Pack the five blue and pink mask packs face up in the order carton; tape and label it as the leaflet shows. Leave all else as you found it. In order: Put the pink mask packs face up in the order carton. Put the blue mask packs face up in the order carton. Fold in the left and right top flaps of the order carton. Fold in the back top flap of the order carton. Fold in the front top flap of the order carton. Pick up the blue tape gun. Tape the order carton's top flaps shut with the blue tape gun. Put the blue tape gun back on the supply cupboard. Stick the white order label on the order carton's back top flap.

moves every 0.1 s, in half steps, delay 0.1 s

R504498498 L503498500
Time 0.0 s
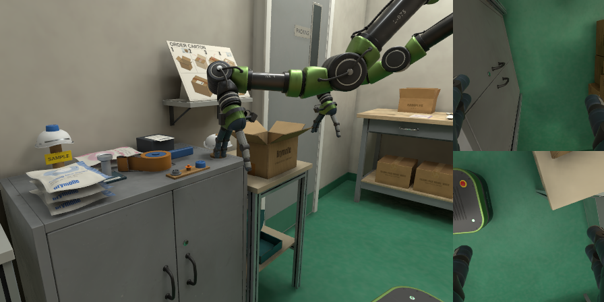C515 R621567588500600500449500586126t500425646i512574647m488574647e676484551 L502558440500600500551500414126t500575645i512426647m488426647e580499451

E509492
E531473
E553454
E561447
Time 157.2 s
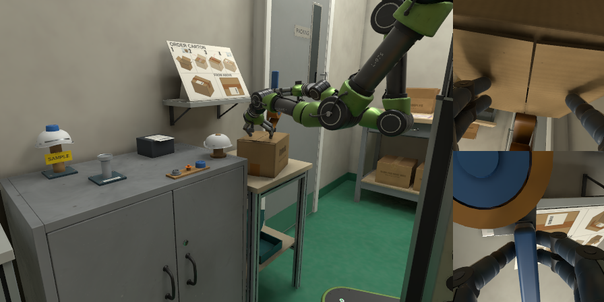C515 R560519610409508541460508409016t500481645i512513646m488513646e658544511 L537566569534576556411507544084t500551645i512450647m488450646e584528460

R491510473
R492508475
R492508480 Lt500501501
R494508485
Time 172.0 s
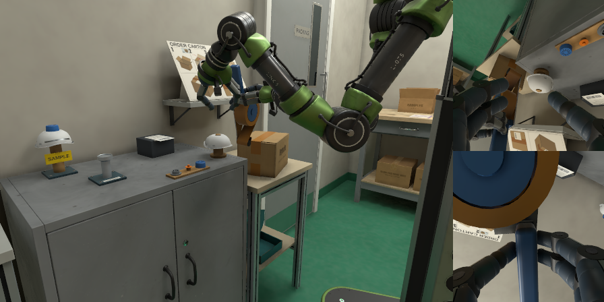C515 R511515503417506556450538422015t500481644i512514646m488513646e620538503 L494522457512578562401512504042t500530645i512470646m488470646e569533418

R497476529449500545500 L513518488488478496500
R497482525459500536500 L511514491488482498500i500499500
R499486518471500525500 L509508494493488499500
R502492510484500513500 L506504498496494500500
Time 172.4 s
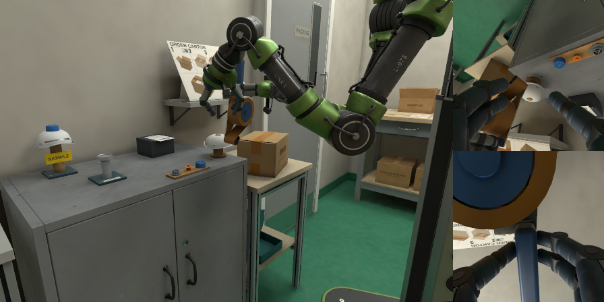C515 R509512507416501555445503416015t500481644i512514646m488513646e618538503 L496525454506581558401514491046t500532646i512469647m488469647e573535419

hold
R503496501
hold
hold
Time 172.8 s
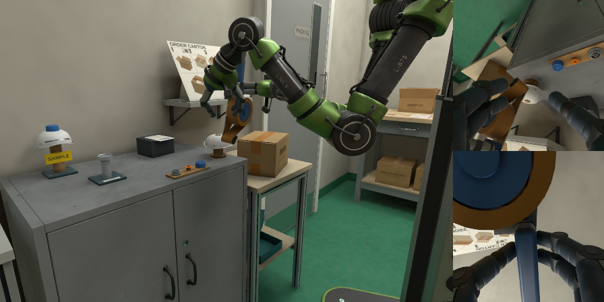C515 R509511508416501555445497416015t500481644i512514646m488514646e618537503 L496526454505582557402514489046t500532646i512469647m488469647e574535419

hold
hold
R505496502 L506498504
hold
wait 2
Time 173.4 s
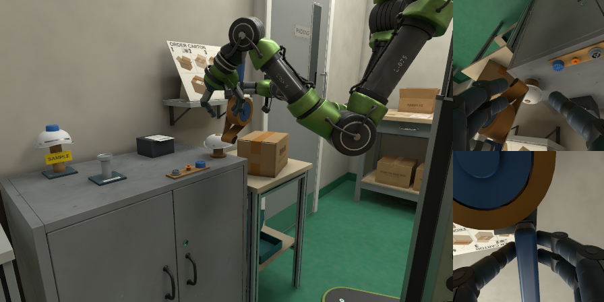C515 R509511508416501555445497416015t500481644i512514646m488514646e618537503 L496526454505582557402514489046t500532646i512469647m488469647e574535419

L503498503
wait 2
B502501501
B509507503
B521517506
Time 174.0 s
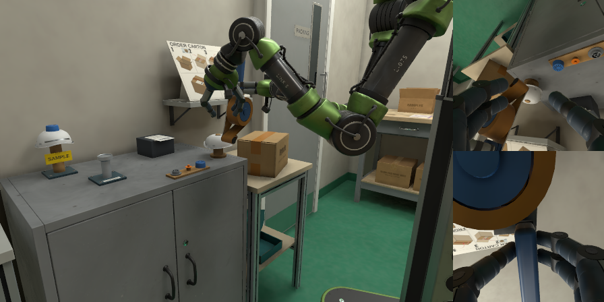C515 R509511508416501555445497416015t500481644i512514646m488514646e618537503 L496526454505582557402514489046t500532646i512469647m488469647e574535419

R496500500500500500500 B533526510
R487502494500500500500 B541532513
B545535514
R497500497 B545535513
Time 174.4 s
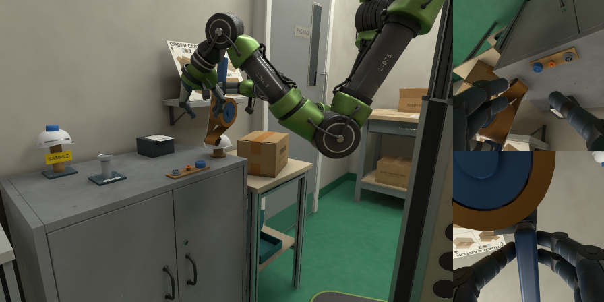C515 R490511497414501552448496415015t500481644i512514646m488514646e602537497 L478526443503582557402514486046t500532646i512469647m488469647e560535412

B541532512
B533526510
B522517507
B509508503
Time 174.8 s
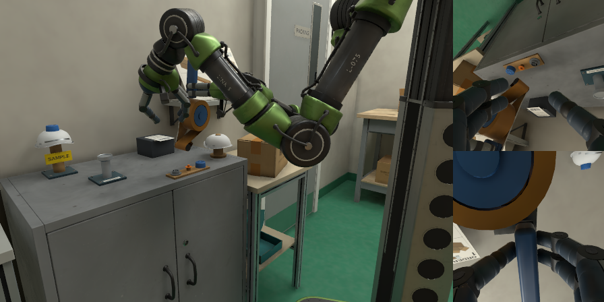C515 R468511484413501549451496413015t500481644i512514646m488514646e580538487 L459526429502582557403514483046t500532646i512469647m488469647e542535401

hold
hold
hold
hold
